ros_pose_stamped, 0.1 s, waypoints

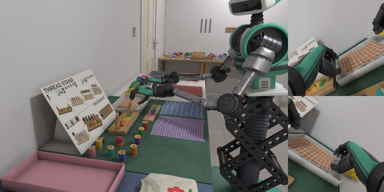R 653 -115 76, 58 17 -80, 79 10 60, 32, tips 15 23 124, 21 70 125, 4 71 126, -12 71 122, -28 73 109. L 652 85 77, 60 -15 -79, -79 6 -61, 32, tips 15 -23 124, 21 -70 125, 4 -71 125, -13 -71 122, -28 -73 110. Base. Camera 331 1307 496, 21 -93 -30, -97 -22 1
right_pose: {position: {x: 0.6531, y: -0.1154, z: 0.0756}, orientation: {x: 0.617, y: 0.720, z: 0.266, w: 0.175}}
right_gripper: {position: 0.0321}
right_thumb: {thumb_x: 0.0149, thumb_y: 0.0234, thumb_z: 0.1242}
right_index: {index_x: 0.0209, index_y: 0.0704, index_z: 0.1253}
right_middle: {middle_x: 0.0041, middle_y: 0.0706, middle_z: 0.1256}
right_ring: {ring_x: -0.0124, ring_y: 0.0706, ring_z: 0.1215}
right_little: {little_x: -0.0278, little_y: 0.0732, little_z: 0.1089}
left_pose: {position: {x: 0.6519, y: 0.0852, z: 0.0775}, orientation: {x: -0.630, y: 0.706, z: -0.268, w: 0.184}}
left_gripper: {position: 0.0323}
left_thumb: {thumb_x: 0.0151, thumb_y: -0.0231, thumb_z: 0.1242}
left_index: {index_x: 0.0209, index_y: -0.0701, index_z: 0.1254}
left_middle: {middle_x: 0.0040, middle_y: -0.0707, middle_z: 0.1254}
left_ring: {ring_x: -0.0127, ring_y: -0.0707, ring_z: 0.1220}
left_little: {little_x: -0.0275, little_y: -0.0731, little_z: 0.1096}
base: {forward: 0.0000, left: 0.0000, turn_left: 0.000}

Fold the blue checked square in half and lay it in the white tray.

right_pose: {position: {x: 0.6450, y: -0.1155, z: 0.0858}, orientation: {x: 0.614, y: 0.721, z: 0.267, w: 0.178}}
right_gripper: {position: 0.0342}
right_thumb: {thumb_x: 0.0149, thumb_y: 0.0216, thumb_z: 0.1242}
right_index: {index_x: 0.0209, index_y: 0.0715, index_z: 0.1253}
right_middle: {middle_x: 0.0041, middle_y: 0.0717, middle_z: 0.1256}
right_ring: {ring_x: -0.0124, ring_y: 0.0725, ring_z: 0.1215}
right_little: {little_x: -0.0278, little_y: 0.0740, little_z: 0.1089}
left_pose: {position: {x: 0.6434, y: 0.0847, z: 0.0873}, orientation: {x: -0.627, y: 0.705, z: -0.274, w: 0.188}}
left_gripper: {position: 0.0339}
left_thumb: {thumb_x: 0.0152, thumb_y: -0.0226, thumb_z: 0.1242}
left_index: {index_x: 0.0209, index_y: -0.0717, index_z: 0.1254}
left_middle: {middle_x: 0.0040, middle_y: -0.0719, middle_z: 0.1253}
left_ring: {ring_x: -0.0127, ring_y: -0.0724, ring_z: 0.1220}
left_little: {little_x: -0.0275, little_y: -0.0742, little_z: 0.1096}
base: {forward: -0.0001, left: -0.0008, turn_left: 0.000}
